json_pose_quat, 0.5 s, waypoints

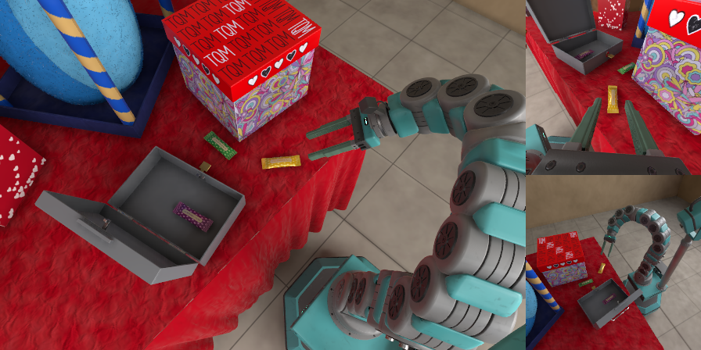R 375 -113 88, 59 57 -58, 71 -71 2, 43. Camera 195 231 708, 31 -31 -90, -72 -69 -1
{"arm": {"position": [0.375, -0.113, 0.088], "rotation": [0.167, -0.818, -0.346, -0.429], "gripper": 0.043}}

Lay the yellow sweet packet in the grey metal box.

{"arm": {"position": [0.410, -0.083, 0.067], "rotation": [0.177, -0.823, -0.375, -0.388]}}
